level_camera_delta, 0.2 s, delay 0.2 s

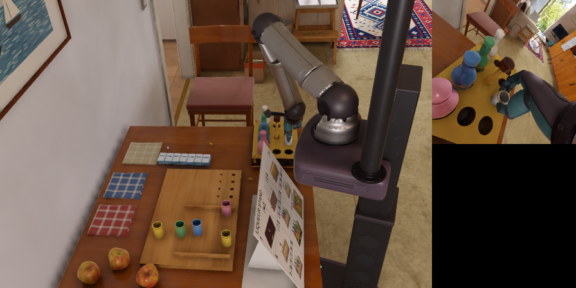R 231 1114 1486, 0 100 0, 10 0 99, 27, tips 15 26 124, 24 67 125, 6 68 125, -10 43 56, -22 42 51. Base. Camera 1200, -4 61 79, 100 7 0

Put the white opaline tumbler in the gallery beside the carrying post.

R500510500500500500485t500509498i500496499m500494498r500500500l500500500 B500500500
